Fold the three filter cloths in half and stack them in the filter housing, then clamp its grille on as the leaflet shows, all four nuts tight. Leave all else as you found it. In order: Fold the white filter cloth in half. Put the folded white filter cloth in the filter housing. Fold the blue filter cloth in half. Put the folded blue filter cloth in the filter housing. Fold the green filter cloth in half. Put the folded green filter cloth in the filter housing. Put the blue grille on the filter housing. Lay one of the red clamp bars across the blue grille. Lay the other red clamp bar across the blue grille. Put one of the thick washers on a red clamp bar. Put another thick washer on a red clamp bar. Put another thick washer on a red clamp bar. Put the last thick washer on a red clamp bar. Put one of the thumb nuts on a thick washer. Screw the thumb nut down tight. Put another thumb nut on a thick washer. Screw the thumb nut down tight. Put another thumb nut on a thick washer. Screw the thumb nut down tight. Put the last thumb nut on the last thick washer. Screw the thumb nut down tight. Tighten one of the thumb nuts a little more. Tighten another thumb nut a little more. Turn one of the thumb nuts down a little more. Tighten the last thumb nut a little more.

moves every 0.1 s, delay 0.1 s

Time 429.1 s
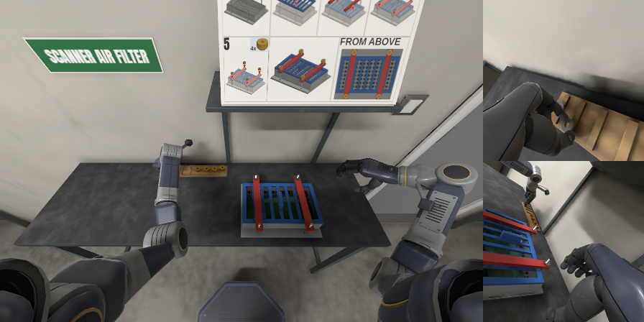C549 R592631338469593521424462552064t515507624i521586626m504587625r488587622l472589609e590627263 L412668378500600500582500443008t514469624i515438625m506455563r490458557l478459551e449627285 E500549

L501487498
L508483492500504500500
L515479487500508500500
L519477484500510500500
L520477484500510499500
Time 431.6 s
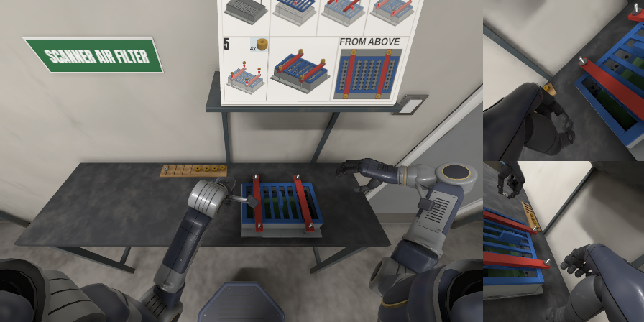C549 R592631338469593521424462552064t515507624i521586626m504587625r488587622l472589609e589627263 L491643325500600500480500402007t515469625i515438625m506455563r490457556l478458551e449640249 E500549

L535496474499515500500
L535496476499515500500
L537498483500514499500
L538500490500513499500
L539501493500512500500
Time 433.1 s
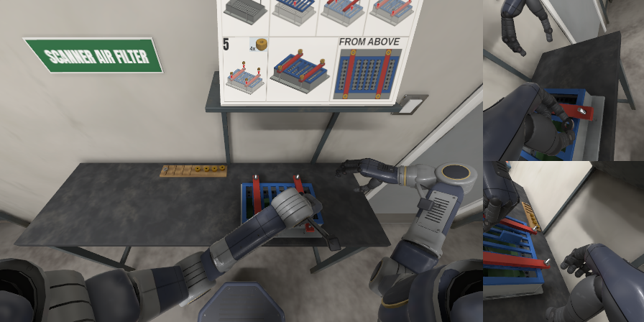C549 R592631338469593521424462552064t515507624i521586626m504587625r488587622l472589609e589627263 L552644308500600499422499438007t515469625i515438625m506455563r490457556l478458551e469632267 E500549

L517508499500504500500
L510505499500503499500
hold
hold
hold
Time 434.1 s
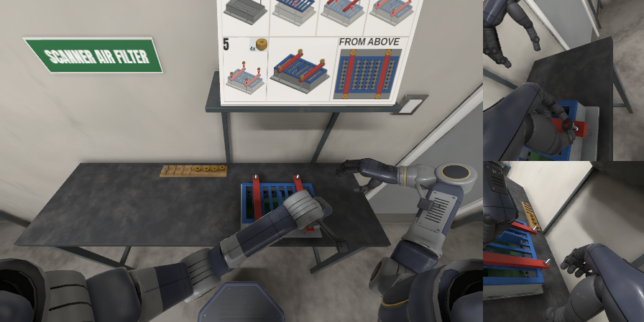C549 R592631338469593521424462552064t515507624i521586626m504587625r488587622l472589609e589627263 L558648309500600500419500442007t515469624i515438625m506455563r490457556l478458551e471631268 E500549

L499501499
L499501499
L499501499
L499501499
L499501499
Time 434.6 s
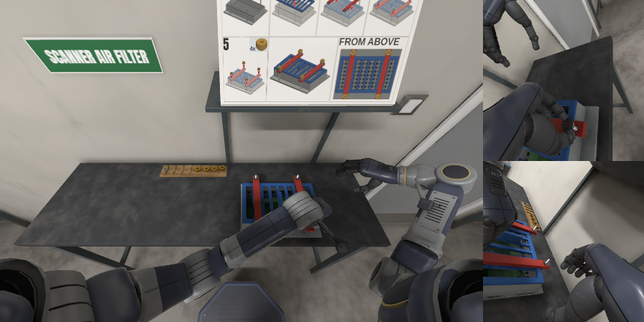C549 R592631338469593521424462552064t515507624i521586626m504587625r488587622l472589609e589627263 L559649309500600500419500442007t515469624i515438625m506455563r490457556l478458551e471631268 E500549

L499501499
L499501499
L499502499
L499502499
L499501499
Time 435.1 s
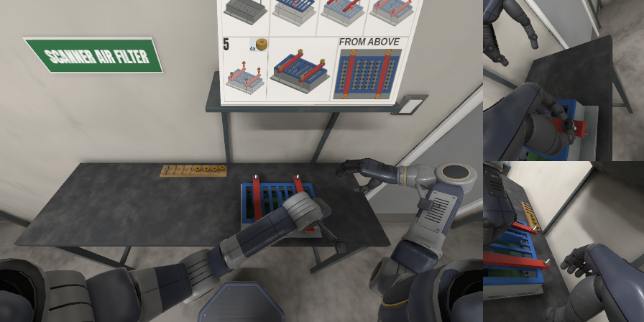C549 R592631338469593521424462552064t515507624i521586626m504587625r488587622l472589609e589627263 L559650309500600500419500442007t515469624i515438625m506455563r490457556l478458551e471631268 E500549

L499501499
hold
hold
hold
L499500498
L499502498
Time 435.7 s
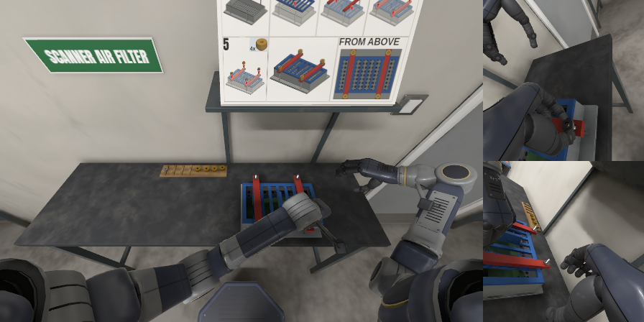C549 R592631338469593521424462552064t515507624i521586626m504587625r488587622l472589609e589627263 L559650309500600500419500442007t515469624i515438625m506455563r490457556l478458551e471631268 E500549

L499503499
L499504499
L499504499
L499504499
L499502499
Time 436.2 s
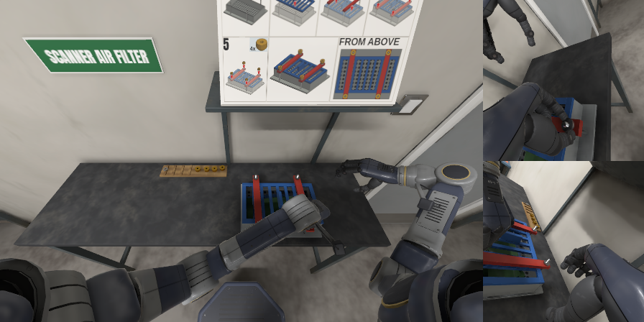C549 R592631338469593521424462552064t515507624i521586626m504587625r488587622l472589609e589627263 L559653308500600500419500442007t515469624i515438625m506455563r490457556l478458551e470632267 E500549

hold
hold
Lt501495499i501505499
Lt500501500i500501500
Lt500502500i500499500
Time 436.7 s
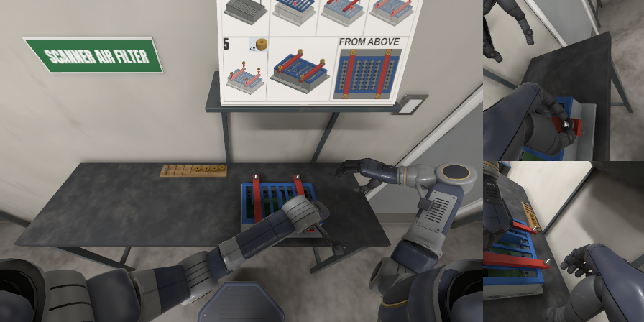C549 R592631338469593521424462552064t515507624i521586626m504587625r488587622l472589609e589627263 L558653308500600500419500442008t515469624i515437625m506455563r490457556l478458551e470632267 E500549

Lt500502500i500497500
Lt500503500i500496500
Lt500506500i500494500m500500502r500501502l500501501
Lm500500504r500500504l501502505
Li500497500m500500506r500501504l500501503
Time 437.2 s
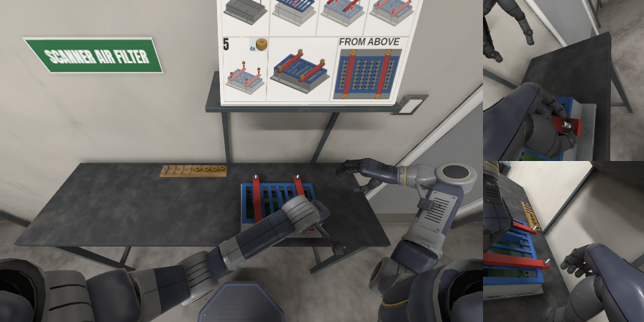C549 R592631338469593521424462552064t515507624i521586626m504587625r488587622l472589609e589627263 L558653308500600500419500442018t515476625i515431625m506455565r490457558l478459553e470632267 E500549

Lm500500506r500501503l501502503
Li500499500r500503504l501502503
Lr500502504
Lm500500502l500500502
Lm500500502r500500502l500500502
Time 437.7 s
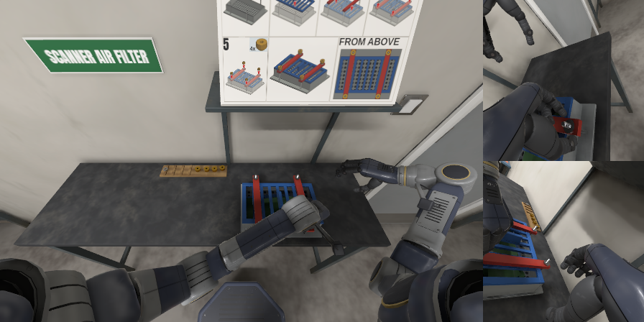C549 R592631338469593521424462552064t515507624i521586626m504587625r488587622l472589609e589627263 L558653308500600500419500442020t515477624i515429625m506456572r490460565l479461558e470632267 E500549

Lr500500502
L499495499m500500502l500500501
L499487499
L499480499m500501501
L499479499m500501501
L488483504500496500500
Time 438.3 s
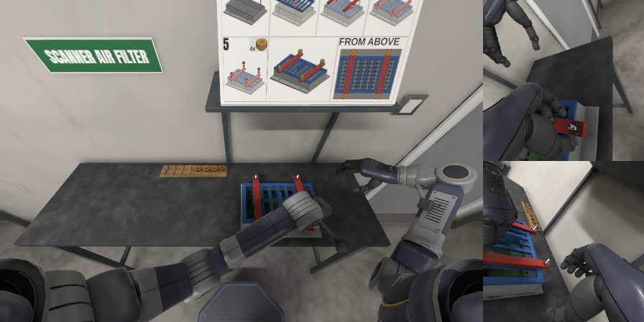C549 R592631338469593521424462552064t515507624i521586626m504587625r488587622l472589609e589627263 L558647308500600500419500442020t515477625i515429625m506456574r490460566l479461559e471631268 E500549

L468490513500490500500
L454496520500486500500
L450497523500484500500
R498499499 L451497522500484501500
L451498522500484501500
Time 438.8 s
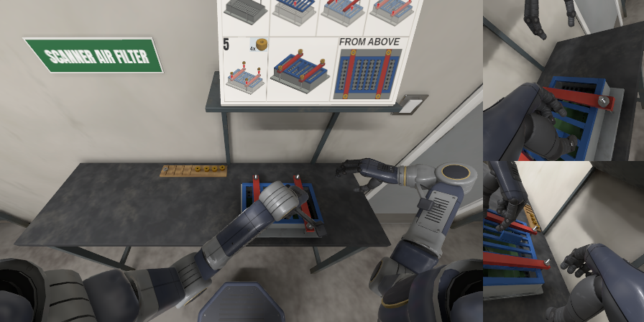C549 R592631338469593521424462552064t515507624i521586626m504587625r488587622l472589609e589627263 L539643317501600500433501425019t515477625i515429625m506457574r490460566l479461559e465634266 E500549

L452498522500484501500
L452497522500484501500
L451497522500484501500
L450497522500484500500
L451499522501484500500
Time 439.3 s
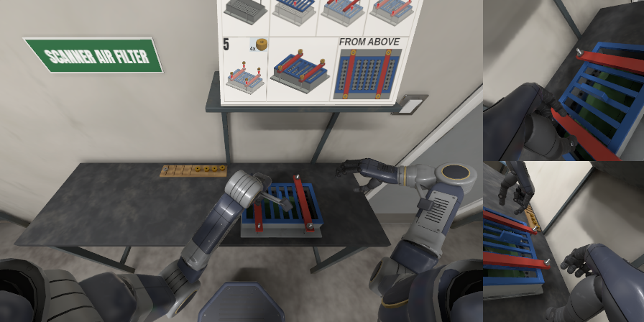C549 R592631338469593521424462552064t515507624i521586626m504587625r488587622l472589609e589627263 L513642330500600500459500409019t515477625i515429625m506457574r490460566l479461559e458636262 E500549

L452502522500483501500
L453505522500483501500
L453506522500483500500
L452506522500483500500
L452505522500483500500
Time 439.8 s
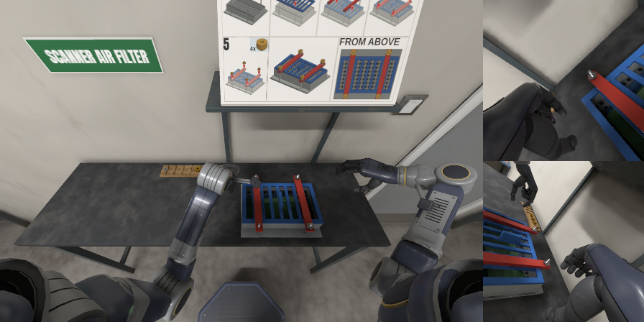C549 R592631338469593521424462552064t515507624i521586626m504587625r488587622l472589609e589627263 L487644342500600500490500401019t515477625i515429625m506457574r490460566l479461559e454638260 E500549

L453505523501483501500
L453505523501483501500
L453506522500483500500
L453505522500483500500
L453505522501483500500
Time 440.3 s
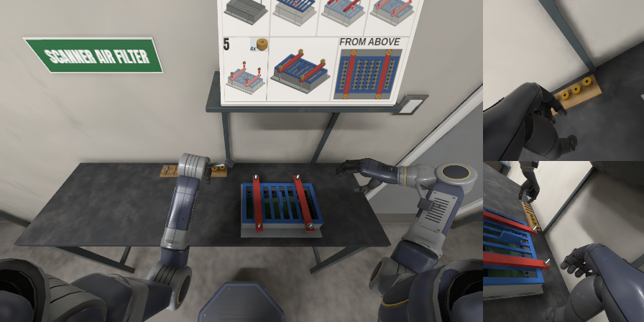C549 R592631338469593521424462552064t515507624i521586626m504587625r488587622l472589609e589627263 L459647356500600499525499403019t515477625i515429625m506457574r490460566l479461559e452636265 E500549

L452505522501483501500
L452506522500483501500
L453505522500483500500
L453505522501483500500
L452505522501483501500
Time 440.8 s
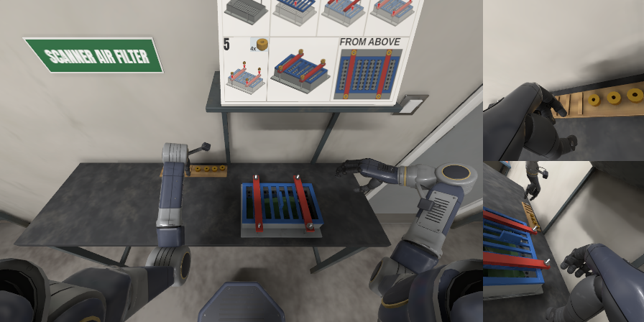C549 R592631338469593521424462552064t515507624i521586626m504587625r488587622l472589609e589627263 L433651368500600499554499416019t515477625i515429625m506457574r490460566l479461559e451633275 E500549

L452505522501483501500
L453505522501483500500
L460509519501485500500
L472515513500490501500
L481520508500493501500
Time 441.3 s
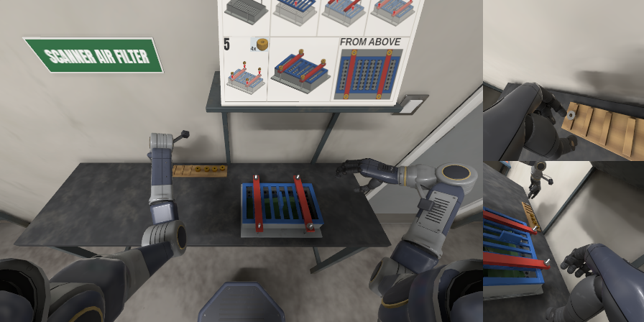C549 R592631338469593521424462552064t515507624i521586626m504587625r488587622l472589609e590627262 L411656379500600499575499434019t515477625i515429625m506457574r490460566l479461559e447626287 E500549

L484521506501494500500
L484521506501494500500
L483521507501494500500
L487516505501495500500
L494507502
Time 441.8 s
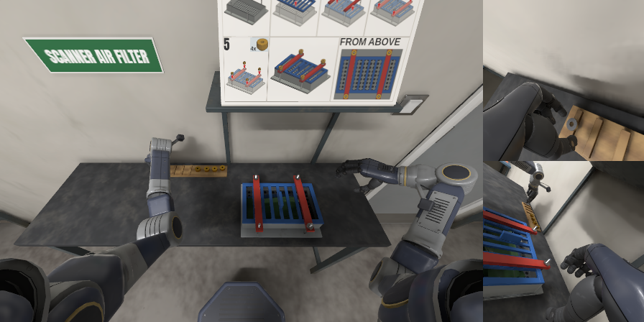C549 R592631338469593521424462552064t515507624i521586626m504587625r488587622l472589609e589627262 L403667382500600500582499442019t515477625i515429625m506457574r490460566l479461559e444623290 E500549

hold
L500499498
hold
hold
hold
L500501499
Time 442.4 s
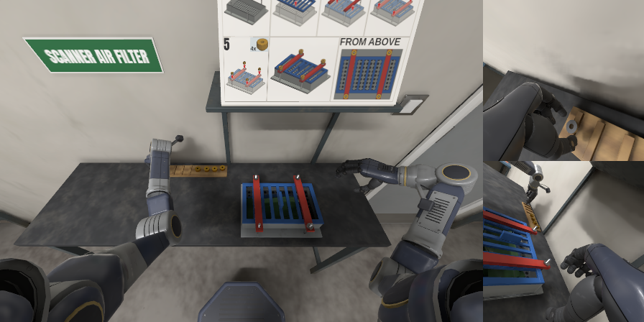C549 R592631338469593521424462552064t515507624i521586626m504587625r488587622l472589609e589627262 L402667383500600500582500443019t515477625i515429625m506457574r490460566l479461559e444623291 E500549

L500502499
L500503499
L499503499
L499503499
L500503499500500501500
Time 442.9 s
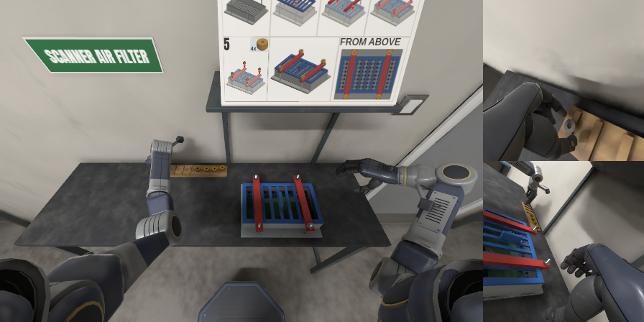C549 R592631338469593521424462552064t515507624i521586626m504587625r488587622l472589609e589627262 L402669383500600500582500443019t515477625i515429625m506457574r490460566l479461559e444623291 E500549

L500503499
L500502500
L500501499
hold
hold
hold
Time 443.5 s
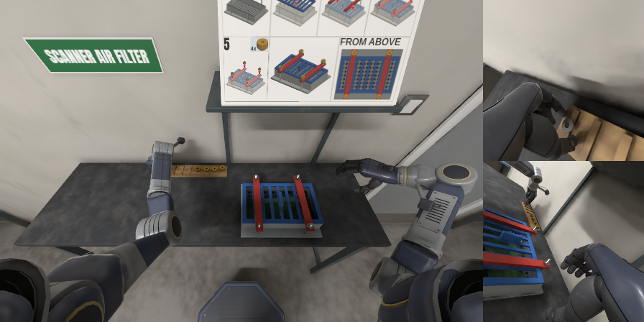C549 R592631338469593521424462552064t515507624i521586626m504587625r488587622l472589609e589627262 L402670383499600500582501443019t515477625i515429625m506457574r490460566l479461559e444623290 E500549

Lt500495500i500505500
L499499499
Lt500495500i500505500
Lt500495500i500505500
Lt500495500i500505500
Lt499500500i500505500
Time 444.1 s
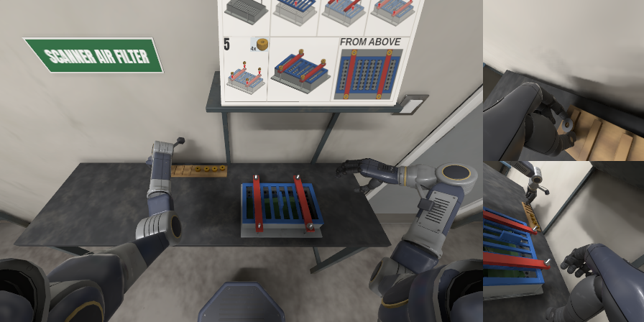C549 R592631338469593521424462552064t515507624i521586626m504587625r488587622l472589609e589627262 L402670383499600500582501443009t515471625i516436626m506457574r490460566l479461559e444623290 E500549

Lt500498499i500502499
Lt500494498i500505498m500500499r500500499
Lt501489497i501508497m500500497r500500497l501499498
Lt501493499i501504499
Lt500495499m500500497r500500497l501500497
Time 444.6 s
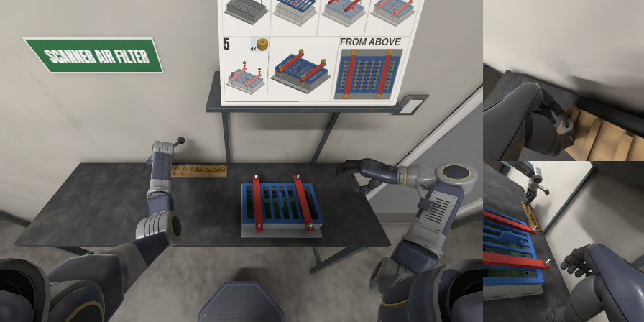C549 R592631338469593521424462552064t515507624i521586626m504587625r488587622l472589609e589627262 L402670383499600500582501443007t515470624i516438625m507456572r490460564l479461558e444623290 E500549

Lm500500497r500500497l500500498
Lm500500497r500499498
Ll500499499
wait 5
L499499499
L499497499
L499496499
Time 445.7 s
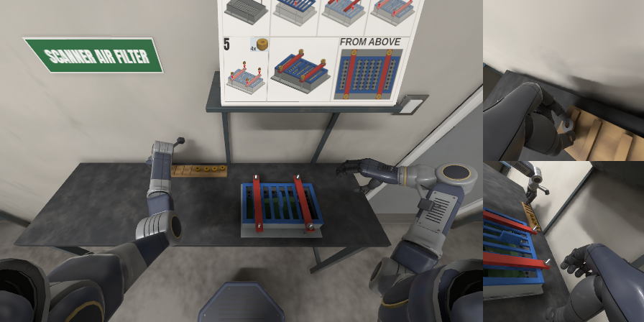C549 R592631338469593521424462552064t515507624i521586626m504587625r488587622l472589609e589627262 L402670383499600500582501443008t515470624i516438625m507456568r490459561l479460555e444623290 E500549

L500493499
L500491499
L500490499
L500491499
L500494499t502495499i500503499r500499499
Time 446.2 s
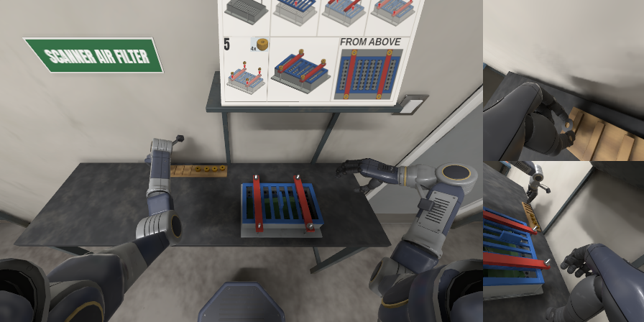C549 R592631338469593521424462552064t515507624i521586626m504587625r488587622l472589609e589627262 L402666383499600500582501443008t515470624i516438625m507456568r490459561l479460555e444623291 E500549

L499498499
hold
hold
L506492493500503499500
L512485488500506499500
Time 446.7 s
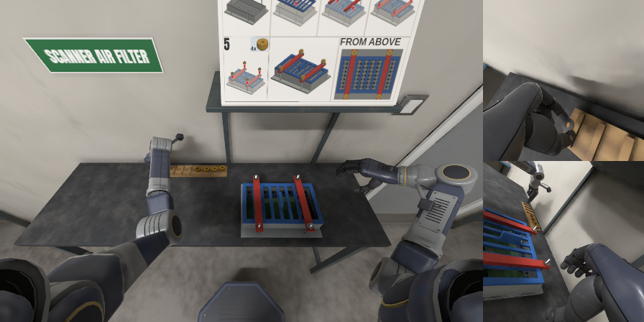C549 R592631338469593521424462552064t515507624i521586626m504587625r488587622l472589609e590627262 L403665383499600500582500443008t516470624i516437625m507456568r490458560l479460555e444623290 E500549

L515482486500507500500
L515483486499507500500t500495499i500505499m500500499l500500499
L515483487499508500500t500493498i501506498m500500498r499500499
L514483487500508499500i501507498r499500498l500499498
L514484486500507499500i501506499m500499498
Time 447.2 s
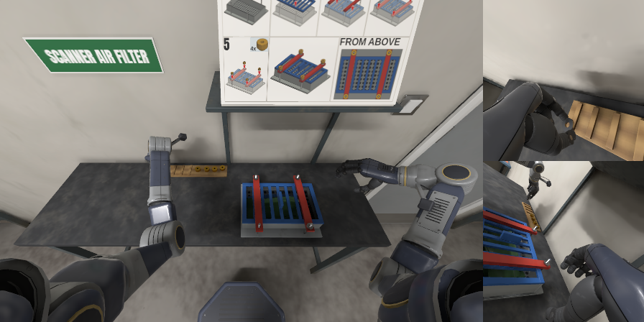C549 R592631338469593521424462552064t515507624i521586626m504587625r488587622l472589609e589627263 L410657377499600500574500433007t516469624i515438625m507456568r490458560l479460554e447627285 E500549

L515484486500507499500t500495499i500505499
L519489485500509500500t501494499i501506499
L523494483499511500500t501495499
L525497482499511500500t501496499i501504499m500501501r500500501l501501501
L525497482500511499500i500505499
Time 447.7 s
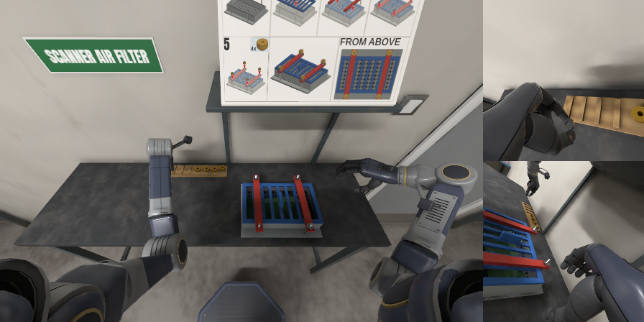C549 R592631338469593521424462552064t515507624i521586626m504587625r488587622l472589609e589627263 L420650369500600500562500422008t516469624i516438626m507455566r490458558l478459553e449631278 E500549

L525497482500511499500t500496499i500504499
L524497482500511500500t500495499i500505499
L525497482500511500500t500496499m500500501
L525497482499511500500r500500501
L525497482499512499500
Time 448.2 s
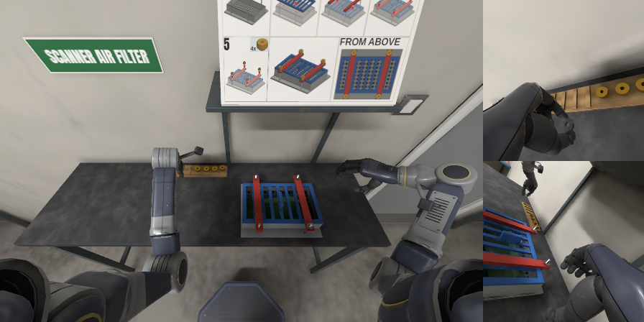C549 R592631338469593521424462552064t515507624i521586626m504587625r488587622l472589609e589627263 L435648360500600500545500411007t515469624i515437626m507456567r490459559l479460554e450636268 E500549

L524497482500511499500
L524497482500511500500
L525497482500511500500
L524496482500511499500
L525496482500511499500
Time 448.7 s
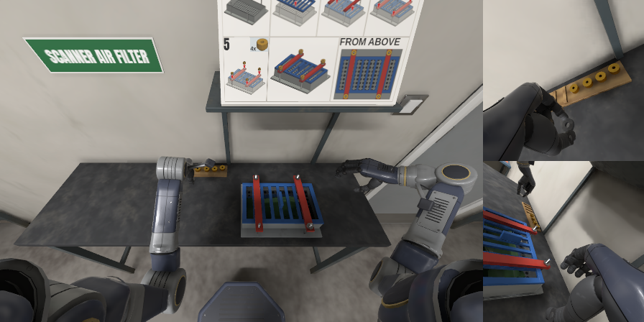C549 R592631338469593521424462552064t515507624i521586626m504587625r488587622l472589609e589627263 L449647351499600500525500403008t515470624i515438626m507456567r490459560l479460554e450638260 E500549

L524497482499511500500
L525497482499512500500
L525497482500511500500
L524498481500511499500
L524499481500511499500
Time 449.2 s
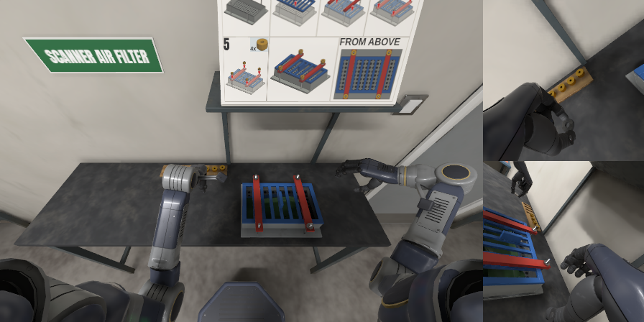C549 R592631338469593521424462552064t515507624i521586626m504587625r488587622l472589609e589627263 L463645341499600500504500400008t515470624i515438626m507456567r490459560l479460554e449639254 E500549

L524498482500511500500
L525498482500511500500
L525498482500511500500
L525499481500511500500
L524498481500511499500
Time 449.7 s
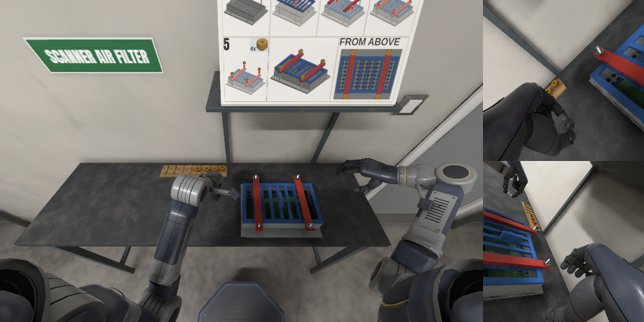C549 R592631338469593521424462552064t515507624i521586626m504587625r488587622l472589609e589627263 L478645331499600500481500402008t515470624i515438626m507456567r490459560l479460554e448640248 E500549

L524498482500511499500
L524498482499511500500
L525499482499510500500
L525498482500510500500
L524498481500511500500
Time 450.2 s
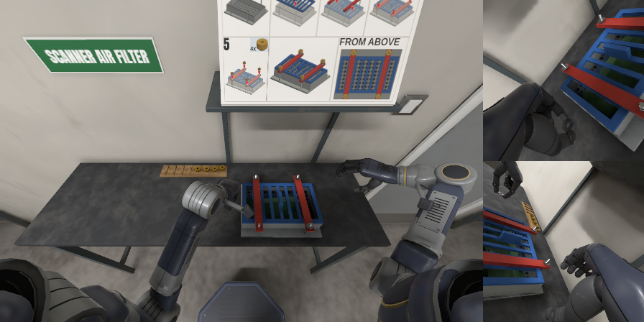C549 R592631338469593521424462552064t515507624i521586626m504587625r488587622l472589609e589627263 L491644323499600499463499407008t515470624i515438626m507456567r490459560l479460554e448640248 E500549

L524498481500511499500
L524498482500511499500
L523499483500511500500
L519501486500508500500
L514504490500505499500
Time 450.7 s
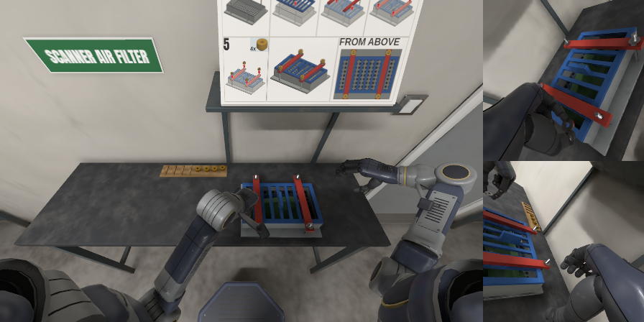C549 R592631338469593521424462552064t515507624i521586626m504587625r488587622l472589609e589627263 L506643313499600500443499418008t515470624i515438626m507456567r490459560l479460554e448640249 E500549

L511505492500504499500
L510505493500504500500
L510505493500504500500
L510505493500503499500
L506503495
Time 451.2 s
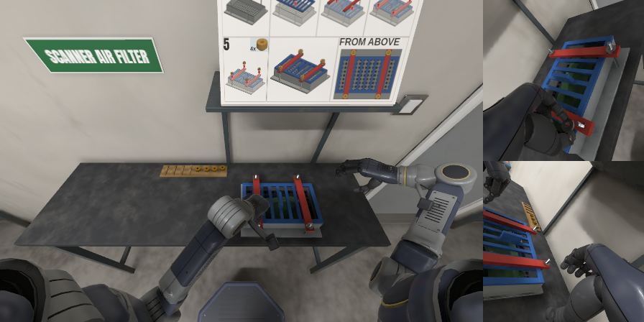C549 R592631338469593521424462552064t515507624i521586626m504587625r488587622l472589609e589627263 L512646309499600500438499422008t515470624i515438626m507456567r490459560l479460554e448640248 E500549

L501501498500501500500
hold
hold
L499499499
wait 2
L499500499
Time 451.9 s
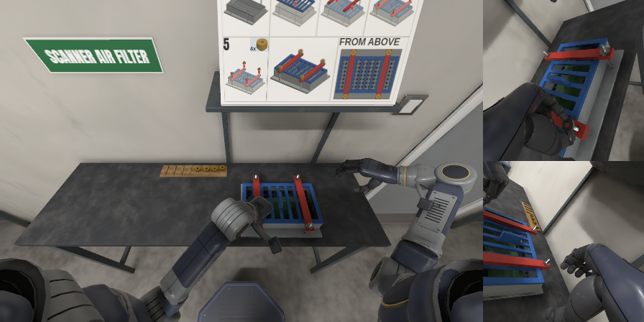C549 R592631338469593521424462552064t515507624i521586626m504587625r488587622l472589609e589627263 L514647308499600499436499423008t515470624i515438626m507456567r490459560l479460554e448640248 E500549

L498501499
L498502499
hold
L499501499
L499502499
hold
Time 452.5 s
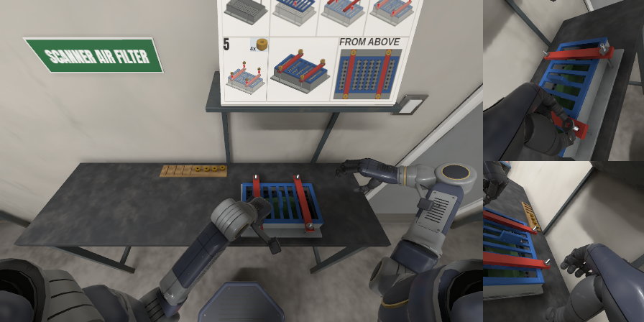C549 R592631338469593521424462552064t515507624i521586626m504587625r488587622l472589609e589627263 L514648308500600499436499423008t515470624i515438626m507456567r490459560l479460554e447640248 E500549

L499501499
L499501499
L499502499
hold
L499501499
